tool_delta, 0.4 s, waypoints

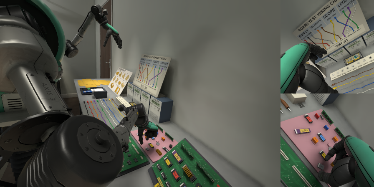R 59 415 532, 0 100 -1, 65 0 76, 16, tips 16 25 124, 15 68 125, 6 44 73, -9 40 66, -22 39 59. L -190 -20 931, 0 100 0, -82 0 -57, 96, tips 15 12 123, 21 -106 124, 4 -106 125, -13 -107 122, -28 -104 102. Base. Camera 478, 3 31 95, 100 -9 0

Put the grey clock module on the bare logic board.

R487512516499499505499t500500500i500500500m500500501r500500500l500500500 L500500500
